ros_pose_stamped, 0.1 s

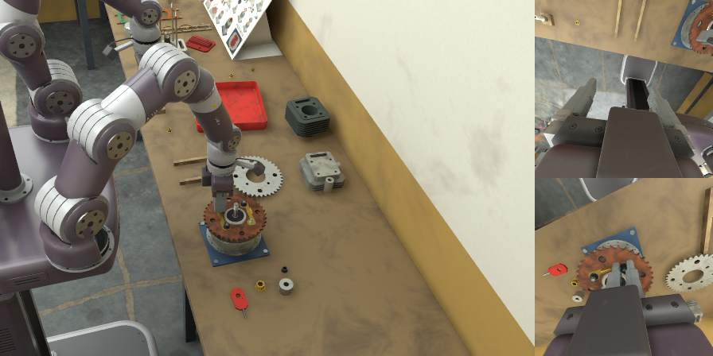R 397 -11 109, -1 0 -100, 18 98 0, 12. L 279 220 307, 1 0 -100, 0 -100 0, 94. Base. Camera 87 -997 1199, 29 66 -69, 94 -32 9
right_pose: {position: {x: 0.3975, y: -0.0109, z: 0.1092}, orientation: {x: -0.089, y: -0.996, z: 0.000, w: 0.003}}
right_gripper: {position: 0.0120}
left_pose: {position: {x: 0.2792, y: 0.2204, z: 0.3067}, orientation: {x: -1.000, y: 0.000, z: -0.003, w: 0.001}}
left_gripper: {position: 0.0940}
base: {forward: 0.0000, left: 0.0000, turn_left: 0.000}

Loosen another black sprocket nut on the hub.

right_pose: {position: {x: 0.3975, y: -0.0123, z: 0.1095}, orientation: {x: -0.041, y: -0.999, z: -0.002, w: 0.001}}
right_gripper: {position: 0.0270}
base: {forward: 0.0000, left: 0.0001, turn_left: 0.000}
